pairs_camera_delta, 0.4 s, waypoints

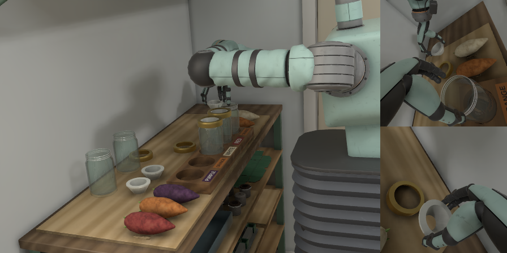R 100 -100 1805, 9 95 29, -100 8 5, 60, tips 13 4 105, 18 77 106, 3 76 105. L 122 -92 1549, 11 95 30, 16 28 -95, 66, tips 12 0 104, 18 -80 105, 3 -79 105. Base. Camera 539, -9 -95 -30

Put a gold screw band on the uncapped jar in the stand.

R: position x=+8 y=-21 z=-99 rotation rx=-0.2 ry=-0.1 rz=-0.1 grip=-14 thumb thumb_x=+1 thumb_y=+20 thumb_z=-1 index index_x=-1 index_y=-14 index_z=+0 middle middle_x=+0 middle_y=-6 middle_z=+0 | L: position x=-66 y=-10 z=-13 rotation rx=-1.0 ry=-12.0 rz=-3.3 grip=+14 thumb thumb_x=+1 thumb_y=+10 thumb_z=-1 index index_x=+0 index_y=-8 index_z=-1 middle middle_x=+0 middle_y=-10 middle_z=+0 | base forward=+0 left=+0 turn_left=+0.0
